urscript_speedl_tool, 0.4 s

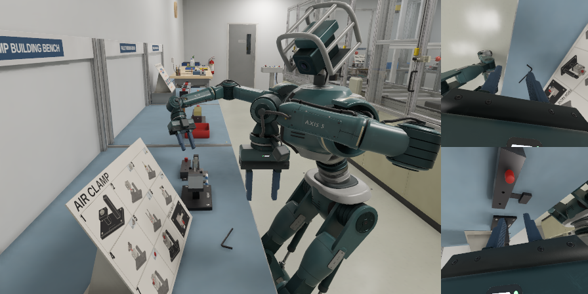R -136 404 1291, 33 79 -51, 84 1 55, 36. L 101 337 694, -1 100 0, -100 -1 -5, 50. Base. Camera 517, 0 30 95, 100 0 0

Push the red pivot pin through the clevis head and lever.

speedl(in_tool([0.125, 0.016, 0.007, 0.74, -0.29, 0.84]), a=5) # right
rq_move(171) # right
speedl(in_tool([0.000, 0.000, 0.000, 0.00, 0.00, 0.00]), a=5) # left
rq_move(139) # left
set_base([0.000, 0.000, 0.000])
